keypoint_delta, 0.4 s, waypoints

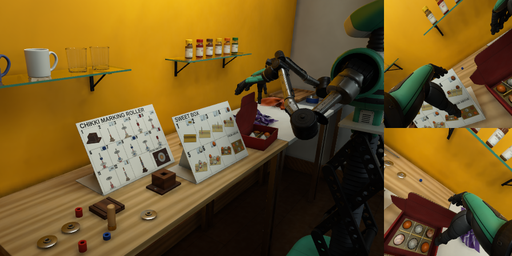R 370 369 1780, -6 100 -5, -80 -1 60, 96, tips 15 -12 123, 21 106 124, 4 106 125, -13 107 122, -28 104 103. L 289 351 1539, -18 97 18, 78 25 -57, 96, tips 15 12 123, 21 -105 124, 4 -106 125, -12 -106 122, -28 -102 103. Base. Camera 660, 1 32 95, 100 -3 0

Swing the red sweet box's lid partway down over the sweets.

R498524495501501509500500492t500507501i500493501m500496500r500496500l500497502 L500501500t500500500i500500500m500500500r500499500l500498499 B500500500
